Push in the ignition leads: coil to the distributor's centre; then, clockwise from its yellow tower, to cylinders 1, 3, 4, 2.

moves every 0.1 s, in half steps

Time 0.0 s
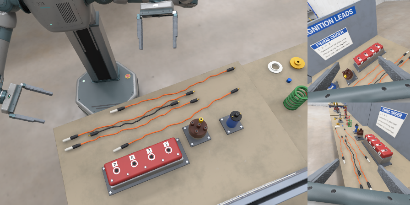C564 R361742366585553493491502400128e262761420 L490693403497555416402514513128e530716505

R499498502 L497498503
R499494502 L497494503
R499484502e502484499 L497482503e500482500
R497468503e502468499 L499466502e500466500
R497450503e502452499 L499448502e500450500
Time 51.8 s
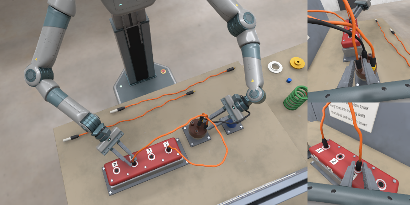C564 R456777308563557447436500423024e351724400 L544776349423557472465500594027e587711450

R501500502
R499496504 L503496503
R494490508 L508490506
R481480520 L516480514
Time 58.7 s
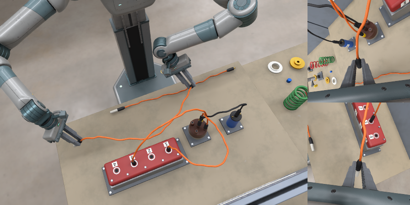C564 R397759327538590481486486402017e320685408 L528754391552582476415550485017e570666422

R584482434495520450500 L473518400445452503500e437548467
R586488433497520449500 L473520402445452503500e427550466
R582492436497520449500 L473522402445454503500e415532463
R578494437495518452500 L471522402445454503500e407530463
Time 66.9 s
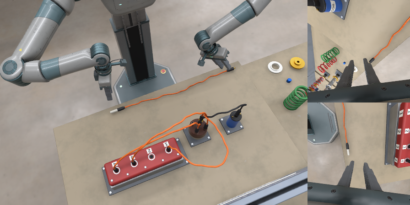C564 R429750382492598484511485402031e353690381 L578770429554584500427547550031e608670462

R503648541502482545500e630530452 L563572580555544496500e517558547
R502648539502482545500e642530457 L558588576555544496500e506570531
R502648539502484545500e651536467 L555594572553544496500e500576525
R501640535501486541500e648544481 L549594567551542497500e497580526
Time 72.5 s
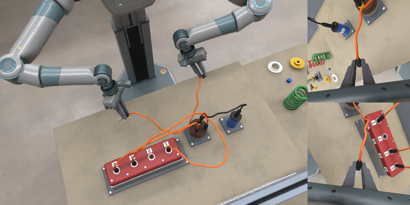C564 R448760358522594473474479406017e351683381 L545765411544588482411545503017e596685447

R550470401489526445500 L419488379445454511500e419494414
R551480397490526447500 L419490379445454511500e410488413
R553488397490526447500 L419492379445452511500e399484411
R553492397488526447500 L419494379445452511500e392482413
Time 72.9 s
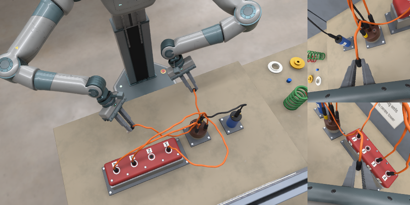C564 R456757343542584465457484411017e346686385 L533764393546584470412537470017e581683432

R553498405488526447500 L420494381444454509500e384482417
R552502416488524449500 L427496383444454509500e385488428
R553508428490522457500 L444498393444456509500e398502445
R554512438492518463500 L468502405449458510500e419500460
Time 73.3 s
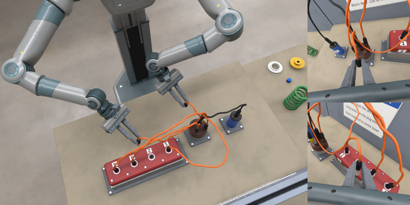C564 R465757326559566453441495420017e347696387 L519764371553573457425516435017e562681419

R554514448495514472500 L503510420456466508500e451506478
R552516455495510481500 L532514433469474506500
R548514464497506488500 L547518446480484503500
R542512470 L551516457
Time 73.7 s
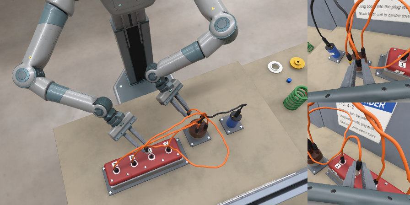C564 R473760318563558448436500423017e353704386 L524767360557567453435501424017e557683417

R532508479 L541512468494498502500
R521506486 L530508480
hold
hold
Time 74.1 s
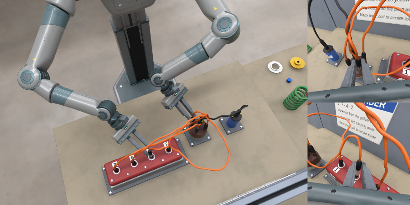C564 R476761315563558448436500423017e358706385 L528768356557567452436500423017e559684418

L504500501
hold
hold
R503498503
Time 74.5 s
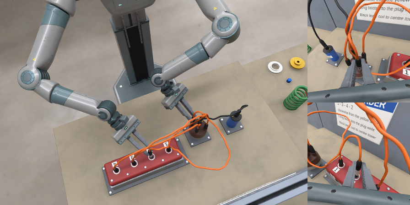C564 R477761315563558448436500423017e358706385 L528768356557567452436500423017e559684419

hold
R505498505
R507498504
hold
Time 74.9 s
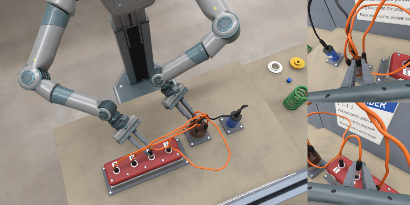C564 R477761315563558448436500423017e358706385 L528768356557567452436500423017e559684419

hold
hold
R499508504 L501506504
R497518505 L501512504
R497528505 L502520506
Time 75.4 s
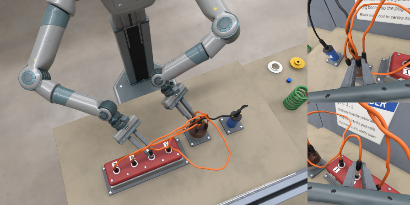C564 R477763315563558448436500423017e359707385 L528769356557567452436500423017e559684419

R499532502 L501522504
R501538502 L503524503
R502546501 L503524503
R503548503e516526506 L503524503
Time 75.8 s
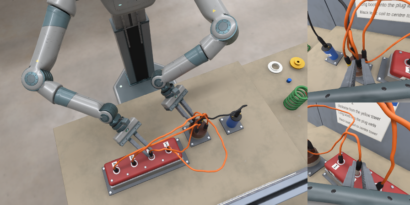C564 R477769315563558448436500423017e360711387 L529773356557567452436500423017e558687419

R501552504e516526506 L501526504
R499550504e518522504 L502530501502500501500
R499558504503500503500e519520503 L502534501503500503500
R501560504506500507500 L502538501506500507500
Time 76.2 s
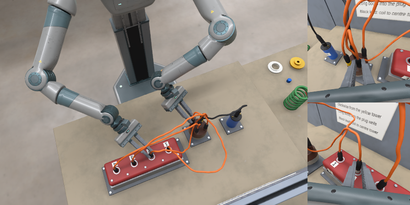C564 R477774315564555446436500423017e361715388 L528775357558566451436500423017e557690419

R501568502509502510500 L502544501
R501556504 L502540501
R501546504
hold
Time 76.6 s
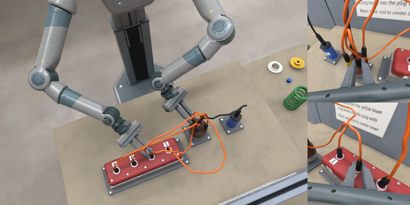C564 R477779315563556446435500424017e363717389 L528777357558565451436499423018e557691419

L502536501508502508500
hold
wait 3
R501512504505500505500 L502514501505502505500e504494499
R501498504503500503500 L502498501505502503500
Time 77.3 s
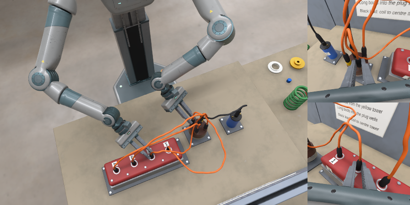C564 R477779315563556446435500424017e363717389 L528777357558565451436499423017e557691419

R501494504 L502494501
hold
R501494504502500501500 L501494504501500502500
hold
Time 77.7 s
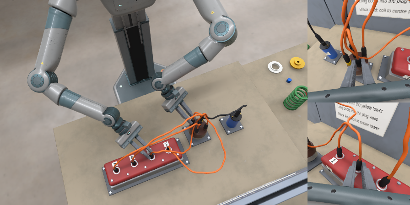C564 R477779315563557447436500424017e362717389 L529777356557567453436501424017e557689419

hold
hold
L501496504
hold
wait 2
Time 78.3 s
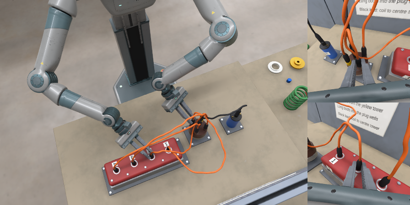C564 R477779315563557447436500423017e362716389 L529777356557567452436500424017e558689419

R501494504500500500510 L501496504500500500510
R501494504500500500507 L501496504500500500507
hold
hold
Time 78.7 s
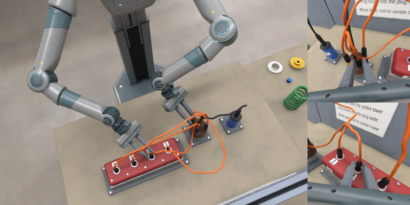C564 R477778315563557447436500423024e362716388 L529776357557567452436500423024e558688419

R499500504 L499500504
R496494507 L495494505
R487484514 L487484514
R474472526 L473470524
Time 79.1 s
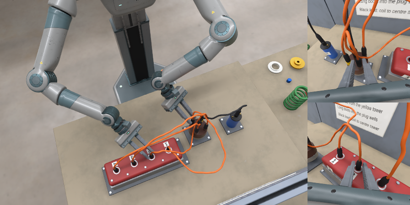C564 R476777316563557447436500423024e360716389 L528776357557567453436500424024e558688419

R457460541 L455460541
R437452559 L435452559
R420446578e407464538 L418448578e449468472
R404448597 L403448595e431466467
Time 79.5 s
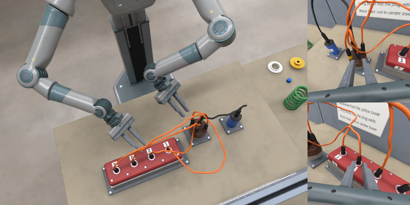C564 R467770324562557447435500424024e349712393 L518769365556567452435500424024e554686417

R393452610500500500540e383464571 L394452607499500498540e413466463
R387460620500498500540e380472591 L389460619499498498540e395470464
R390464621500498500537e386472599 L392464621499498498525e388478468
R398470615e397472602 L398470615e387482473
